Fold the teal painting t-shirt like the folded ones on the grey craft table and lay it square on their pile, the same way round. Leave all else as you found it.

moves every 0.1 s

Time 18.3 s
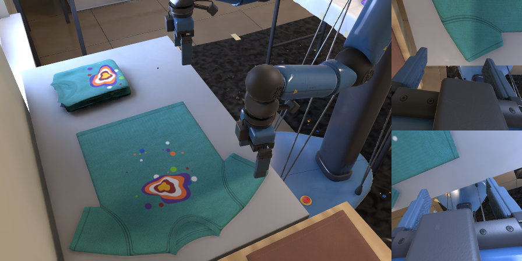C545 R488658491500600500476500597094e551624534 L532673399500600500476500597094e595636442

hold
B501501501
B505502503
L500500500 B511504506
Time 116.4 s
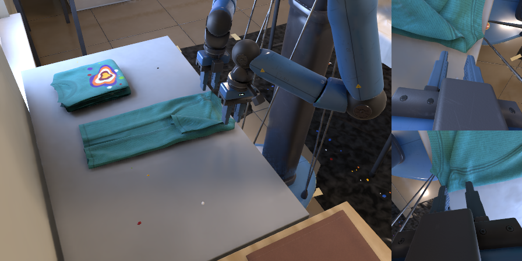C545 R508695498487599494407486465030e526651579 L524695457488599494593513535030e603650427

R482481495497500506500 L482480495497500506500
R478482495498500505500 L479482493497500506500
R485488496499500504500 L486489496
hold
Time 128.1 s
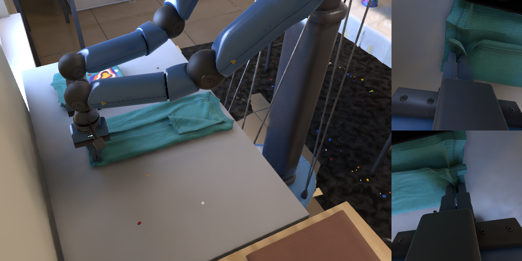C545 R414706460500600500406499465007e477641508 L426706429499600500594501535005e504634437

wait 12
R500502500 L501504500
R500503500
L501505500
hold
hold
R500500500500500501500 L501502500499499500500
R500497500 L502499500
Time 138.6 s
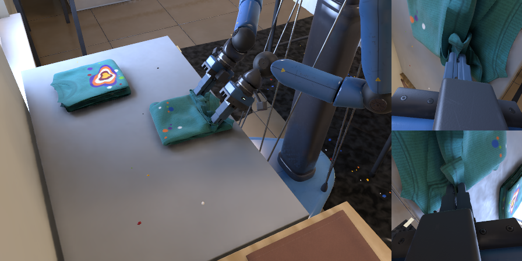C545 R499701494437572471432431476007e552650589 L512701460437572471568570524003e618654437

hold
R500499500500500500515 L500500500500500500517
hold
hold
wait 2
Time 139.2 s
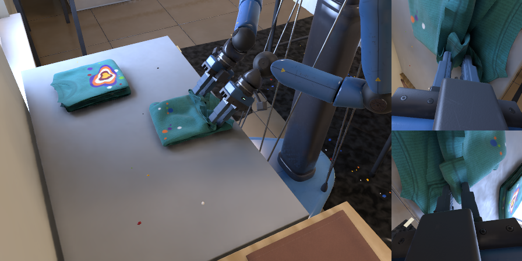C545 R499700494437572471432431477018e552650589 L512701460437572471568570524020e618654437

hold
R500500500
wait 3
R502500501 L503499500500500499500
R505500502501500499500 L505499501501500498500
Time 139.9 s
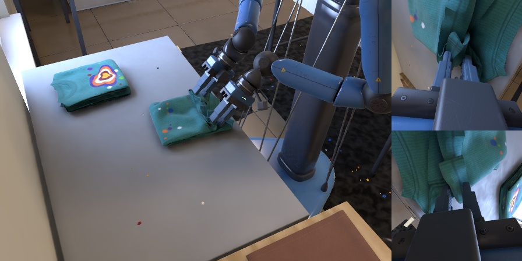C545 R500701495437572471432431476022e552650590 L513700460437572471568569524020e618653436

R507500503502500498500 L507500503501500498500
R509500503502499497500 L509500504501500497500
R510500504501499497500 L510500503501500497500
R510500504501500497500 L510500503502500497500
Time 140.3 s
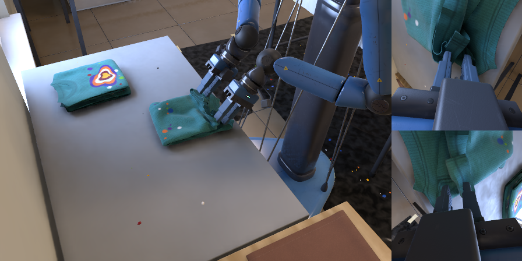C545 R503701496440575472429434474022e550650591 L516700462440575472571566525020e619653435

R511500504502500495500 L511500504503500495500
R512500505503500494500 L512500505503500493500
R513501505504500493500 L513501505503500493500
R512502505504500492500 L512502505503500493500
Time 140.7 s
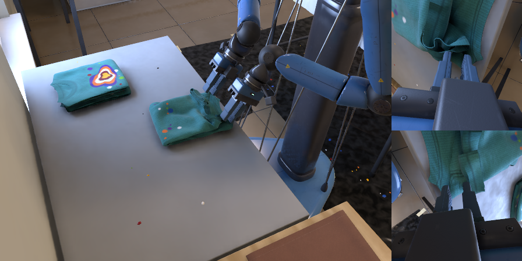C545 R509701498448582476423443471022e549649592 L522701464448582476577557528020e619652434

R509501503503500492500 L509501504504500492500
R506500502503500493500 L506500502504500492500
R503496501504500493500 L503496501503499493500
R501490501503500494500 L501490501503500494500
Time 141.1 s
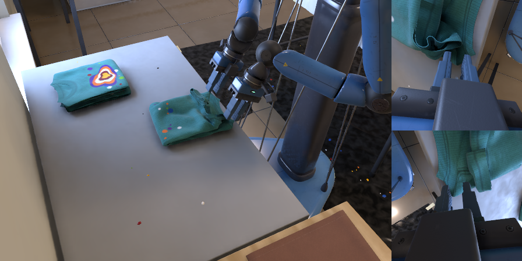C545 R512700499458588481417453469022e551650590 L525700465458588480583547531020e619653436

R500483500503500494500 L500483500503500494500
R500479500503500494500 L500479500502500494500
R500481500502500495500 L500481500502500495500
R500485499502500497500 L500485500502500496500
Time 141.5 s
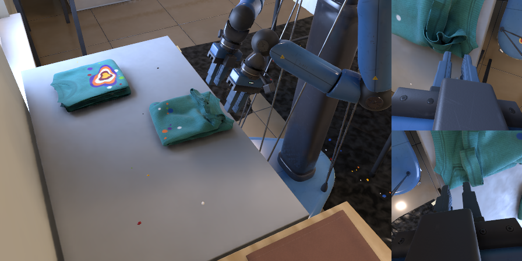C545 R512692499465592483414461467022e554652585 L525692465465592484587538532020e616655441

R500491500 L500491500
hold
hold
hold
R493499495501500497486 L493499498501500498488
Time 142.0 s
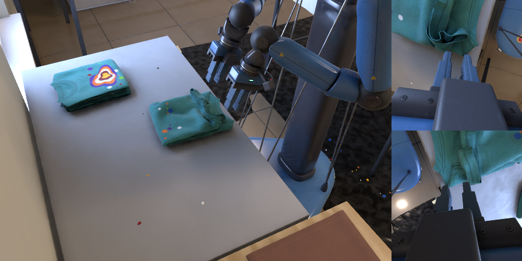C545 R512690499465592484414462467022e554653584 L525690465466593484587537533020e615655442

R486498491502500494500 L485499495502500495500
R480498488503501492500 L478498493503500493500
R476498487504501491500 L475498493504500491500
R476498487505500491500 L476499493504500490500
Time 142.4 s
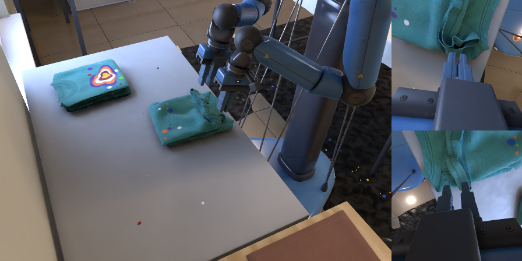C545 R504689494476596489410474466010e554657568 L516689462476596489590527534006e604658450

R479499488505500490500 L478499494504500490500
R482499490504500490500 L481499494505499491500
R483500492504500491500 L483500494505499491500
R484503493504500491500 L484503495504500491500
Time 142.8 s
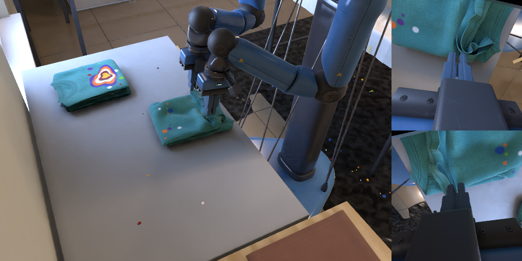C545 R495689490491599495407490465005e545659552 L507689460491599496593510536006e587659453

R486507494504500492500 L486507496503500492500
R490512495504500493500 L490511496503500493500
R493514497503500494500 L494513498503500494500
R497514499 L497513499502500496500
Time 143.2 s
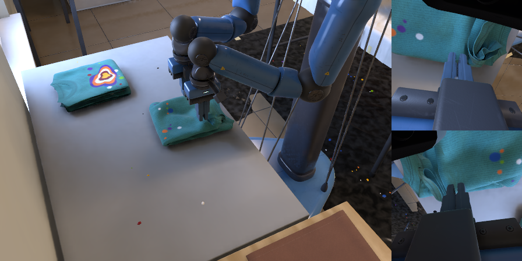C545 R490694488503600501407503464005e539659544 L502694458502600501593498536006e578659454

R500513500500500499500 L499513500
R501513500 L500513500
R500512500 L501513500
R500510500 L501511500
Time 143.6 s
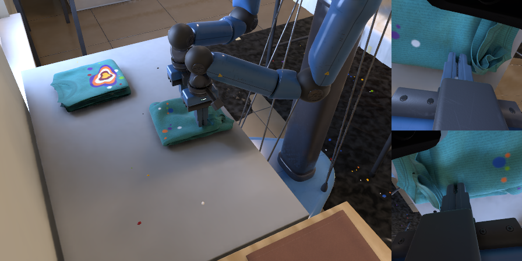C545 R490700488504600501407504464005e539659545 L502700458504600501593496536006e578659454

R500508500 L500509500
R500504500
hold
R501500500
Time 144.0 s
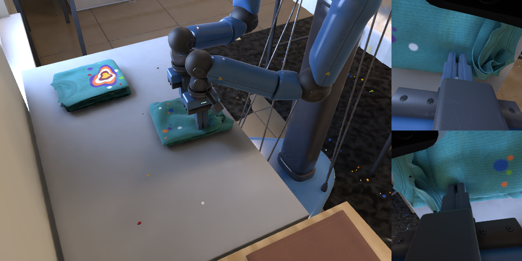C545 R490702488504600501407504464005e540659545 L502702458504600501593496536006e579659454

hold
hold
hold
L500501500
hold
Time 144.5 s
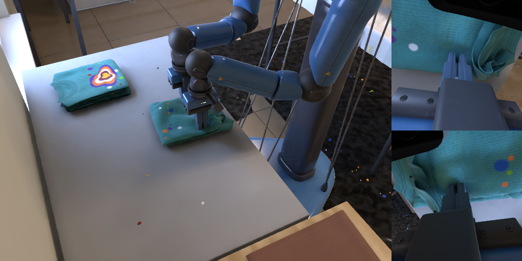C545 R490702488504600501407504464005e540659546 L502703458503600501593496536006e579659454

R500501501 L500501500
L500502500
R500500500
L501501500
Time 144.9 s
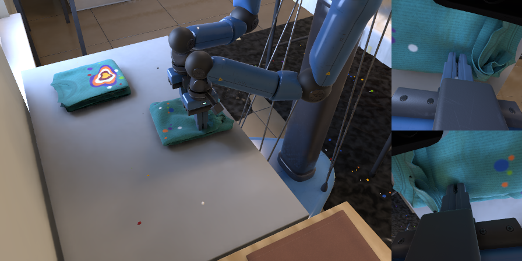C545 R490703488504600501407504464005e540659546 L502703458503600501593496536006e579659454

R500501500 L501501500
L500502500
R500500500
hold
R500500500
R500501500 L500501500
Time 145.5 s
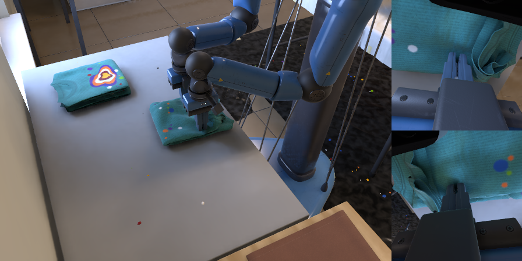C545 R490703488504600501407504464005e540659546 L502704458503600501593496536006e579659454

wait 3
R500500500500500500509 L500501500500500500508
hold
hold
R500501500 L500501500
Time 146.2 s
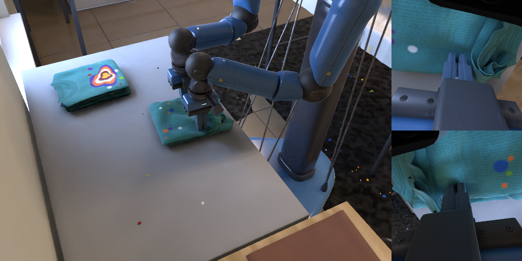C545 R490703488504600501407504464005e540659546 L502704458503600501593496536010e579659454

hold
hold
L500501500
hold
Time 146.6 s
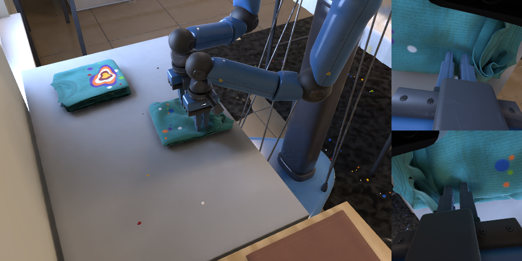C545 R490703488504600501407504464014e540659546 L502704458503600501593496536013e579659454

R501500500500500500509 L501501501500500500509
R503501501 L503501501
R505500502500500500509 L505501502500500500518
R505500502 L506501502
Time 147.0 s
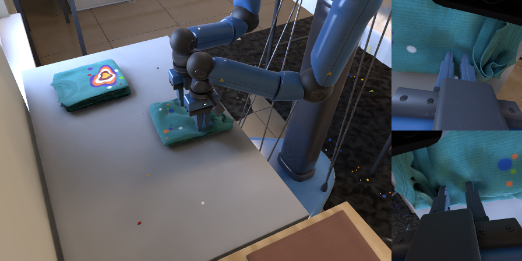C545 R491704488504600501407504464032e541659547 L503704458503600501593497536020e580659454

R505500502500501500509 L505501502500500500520
R504500502 L505501502
R504500501500500500509 L505502502500500500510
R504501501 L505501502
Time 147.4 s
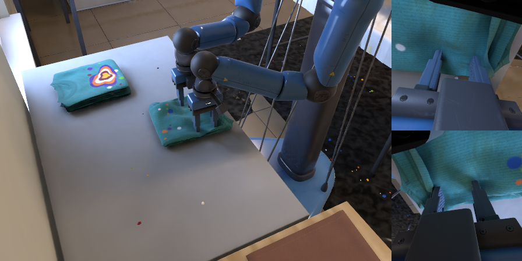C545 R493703489504600501406504465050e542659548 L506704459503600501593497536050e583659454

R505501502500500500509 L504501502500500500509
R505500502 L505502502
R504500502500500500509 L505501502500500499509
R504500502 L506502502
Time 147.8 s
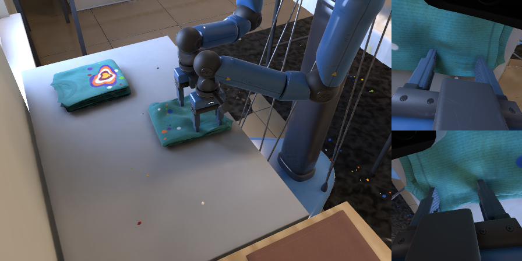C545 R495704490503600501406504465066e543659550 L507704460503600501593497536065e584659454

R505500501500500500509 L505502501500500500509
R505500501 L505502502
R505500502500500500508 L505502502500500499509
R504501502 L506502502
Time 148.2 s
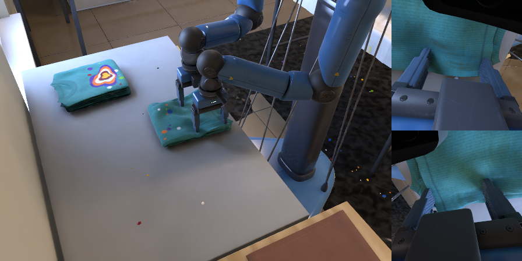C545 R497704490503600501406503465083e545659551 L509704461502600501593497536083e586659453

R504500502500500500509 L505502502500500499509
R504500502 L506502502
R505500501 L505502502
R505500501 L506502502
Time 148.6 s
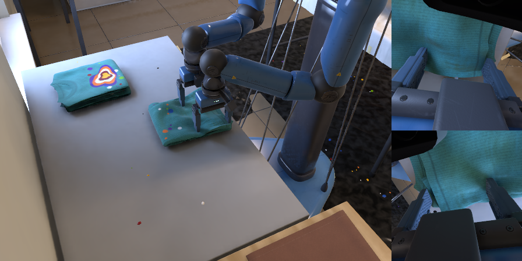C545 R499704491503600501406503465094e546659553 L511704462502600501593498536094e588659453

R504500502 L505502501
R502501501
hold
hold
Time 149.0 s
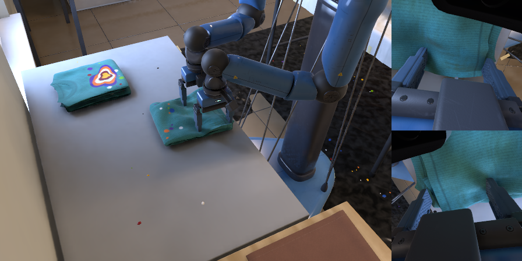C545 R500704492503600501406503465094e546659553 L512704462502600501593498536094e589659453

hold
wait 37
R500493500 L502495500500500500500
R499485500500499502500 L501487500500500501500
R498479499499499504500 L499480500499500502500
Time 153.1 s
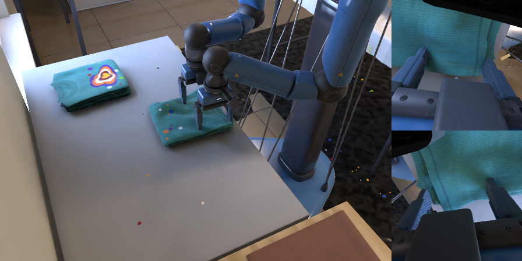C545 R500701491502600501407502465094e546659553 L512702462501600501593499536094e590659453

R497478499498500504491 L497476499499500503490
R493480497499500503500 L492479497499500503491
R486482494499500502481 L486482494499500502481
R476485491499500502500 L475485490499500501500
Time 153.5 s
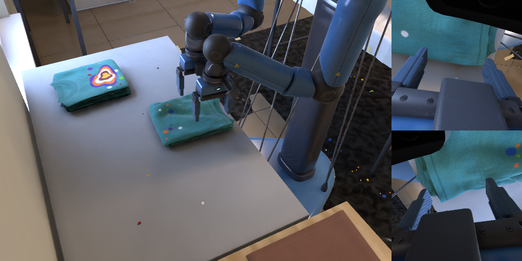C545 R497692490497600498407496464085e544659551 L509692460497600499593503536094e586659454

R467489488499500502480 L466488486499500501471
R464492487 L463491485499500501500
R465494487500500501490 L464495486500500501472
R467497488501500500500 L466498487500500500500
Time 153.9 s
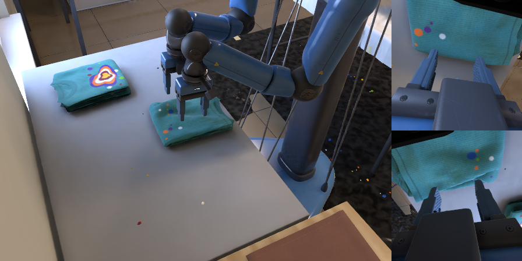C545 R483688485495600497407495464059e535658541 L495688455496600498593505536061e571657454

R470499489501500498493 L469500488501500498493
R472501489501500497500 L471501488501500497500
R473503490501500497500 L472502488501500497500
R478503492501500498500 L477503490501500498500
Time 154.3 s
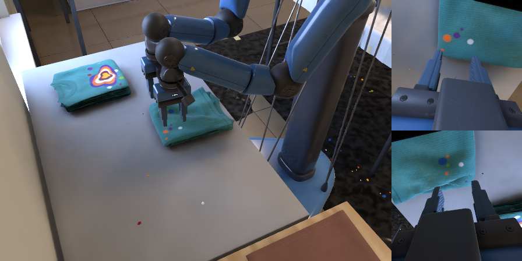C545 R468688480499600500407499464048e524655532 L480689449500600500593500536048e556653452

R484503494501500499500 L483503493501500499500
R492502497 L491502497
hold
hold
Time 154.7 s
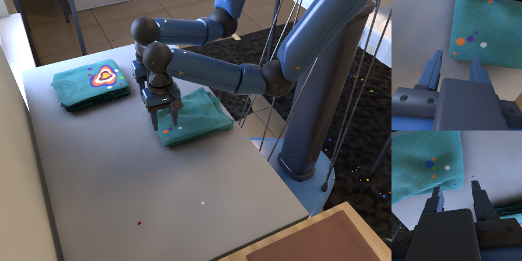C545 R464689478501600501407501464048e520654529 L475690447501600501593499536048e552651451

hold
hold
hold
R500501500e501496501 L500501500e501496500
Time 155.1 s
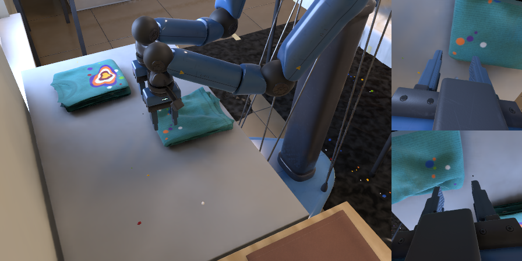C545 R464689478500600500407501464048e521654529 L475690447501600501593499536048e552651451

Re502491502 Le502491500
Re502488502 Le503488500
R501500500e503486502 Le503486500
Re503484502 Le503484500
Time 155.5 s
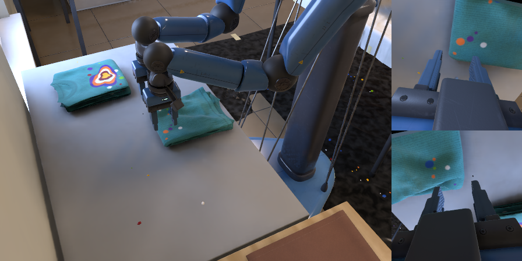C545 R464689478500600500407501464048e521649530 L475690447501600501593499536048e553646451

Re503483502 Le503484500
Re502485502 L501500500e503485500
R500499500e501487502 Le502488500
Re501491501 L500499500
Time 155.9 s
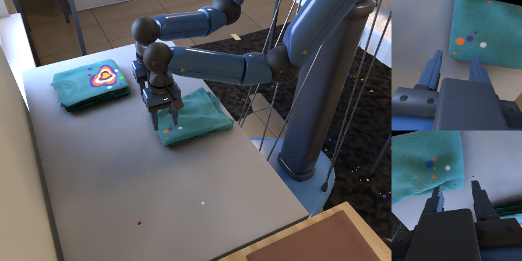C545 R464689478500600501407501464048e522642531 L475690447501600501593499536048e554639451

hold
hold
hold
hold
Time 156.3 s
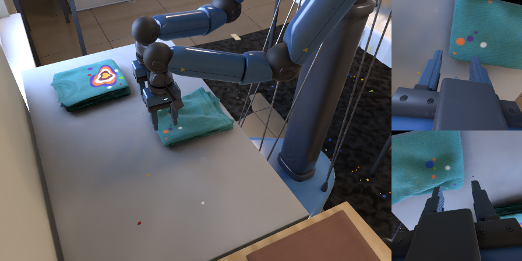C545 R464689478500600500407501464048e523641531 L475690447501600501593499536048e554638451

R506500499500500500494 L499501500500500499500
R513502499500501500500 L498503499501500498500
R517504499 L498505498502500497500
R519505498500501500500 L498507498502500496500
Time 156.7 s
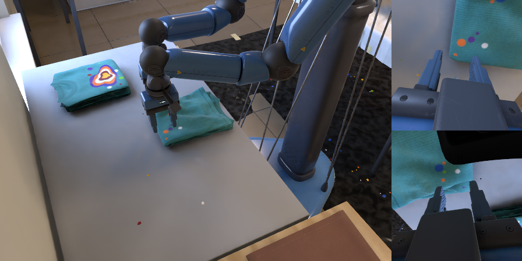C545 R470691478500600500406500465042e525642532 L474692446505600503593495536048e552637451

R516506499500502500500 L497508498502500496500
R511507500499502500500 L497510498502500496500
R506509501 L498510499501500497500
R503510502 L500510500501500498500
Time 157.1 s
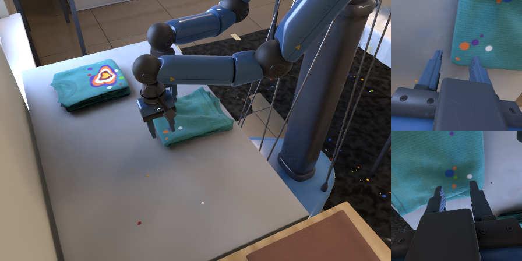C545 R474694478500600500405500467042e529643535 L473697446510599505593489536048e547635450

R501510504 L500510500501500498500
R499511505 L500510500
R497513507 L500511500500500499500
R497513509 L500512500501500498500
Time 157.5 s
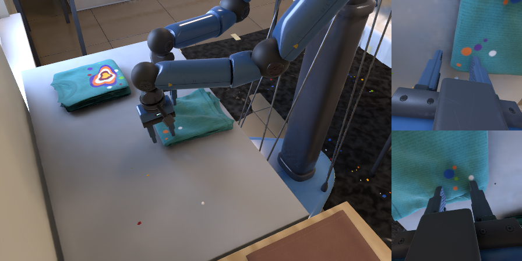C545 R473700480500600500405500467042e530644536 L473702446513599506592486535048e545634449

R497511509 L500510500
R497509507 L500507500500500499500
R498505504
L500501500
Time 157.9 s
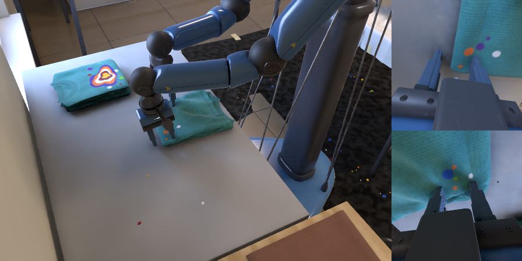C545 R472703483500600500405500467042e530644538 L473704446515599506592484535048e543633449

L500500500
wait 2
R500501500 L500501500
L501503500
L501503500
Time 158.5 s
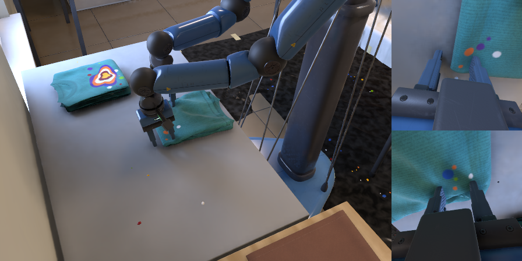C545 R472703483500600500406500467042e530644538 L473705446514599506592484535048e543633449

L501503500
R500501500 L500503500
L500503500
R500501500 L501503500
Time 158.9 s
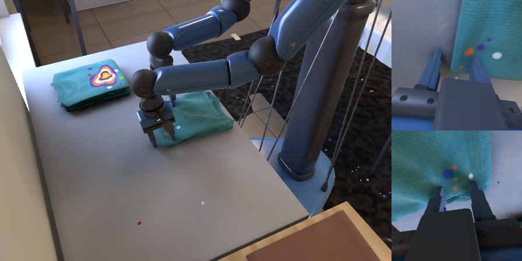C545 R472703483500600500406500467042e530644538 L473706446515599506592484535048e543632449

hold
R500501500
L501502500
R500501500 L501503500
hold
hold
R500501500
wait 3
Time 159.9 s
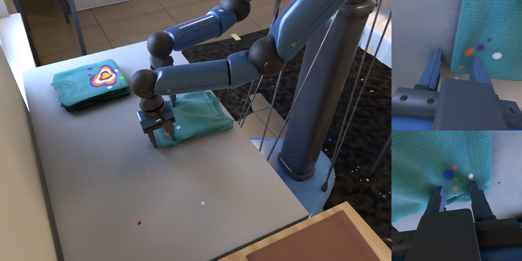C545 R473704483500600500406500467042e530644538 L473706446514599506592485535047e543633449

R499495500501500499500
R499490500501501499504
R497487499502501498500
R494487498502500497512
